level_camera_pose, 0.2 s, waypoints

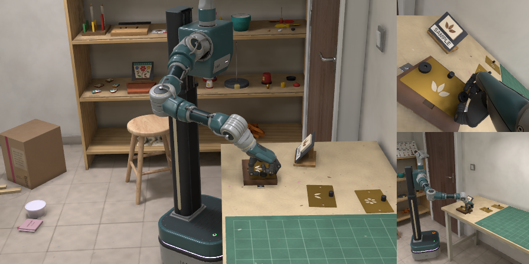R 192 936 1742, -1 100 0, 100 1 4, 18, tips 17 24 106, 17 70 108, 7 43 74, -10 40 66, -22 39 59. Base. Camera 960, -1 40 92, 100 4 0
R548734686499600500600501504018t500500500i500500500m500500500r500500500l500500500 B500500500

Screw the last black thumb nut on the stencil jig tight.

R548734686499600500600501501011t501505500i501495500m500500499r500500499
